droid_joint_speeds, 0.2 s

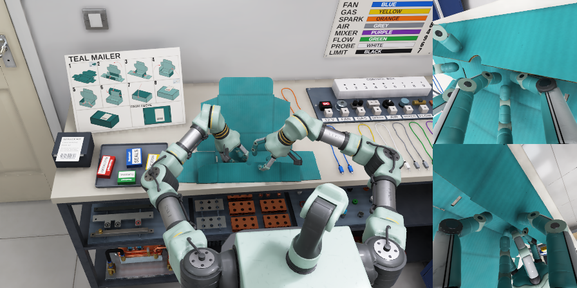R joints 83 29 -76 98 -125 92 113, 556 -41 875, 21 36 -91, -33 90 28, 45, tips 0 -31 146, 25 16 146, -27 16 147. L joints 74 20 -61 72 -124 105 129, 589 32 846, -3 -49 -87, -42 80 -43, 16, tips 0 18 148, 12 -7 147, -13 -7 147. Torso joints 246. Base. Camera -388 264 1977, 68 -10 -73, -10 -99 4

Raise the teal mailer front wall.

[0.00, 0.00, 0.00, 0.01, 0.00, 0.00, 0.00, 0.80, 0.000, 0.000, 0.000, 0.005, -0.004, 0.000, 0.000, 0.000, 0.000, 0.00, 0.00, 0.00, 0.01, 0.00, 0.00, 0.01, 0.81, 0.000, -0.012, 0.000, 0.000, 0.000, 0.000, 0.000, 0.000, 0.000, 0.000, 0.000, 0.000, 0.00]
